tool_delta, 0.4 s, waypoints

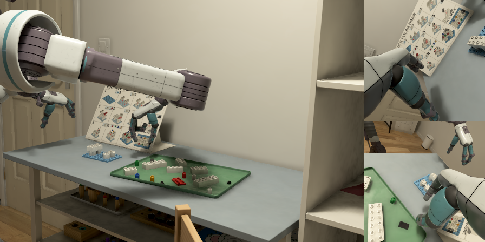R -149 467 1907, 0 100 1, -99 0 12, 26, tips 21 26 153, 22 90 154, 9 54 93. L -540 425 2050, -10 88 47, -75 24 -62, 119, tips 22 14 152, 30 -130 154, 6 -130 154. Camera 567, 1 20 98, 100 -3 0

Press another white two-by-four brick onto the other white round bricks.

R529344529500502458501t500500500i500500500m500500500 L500500500
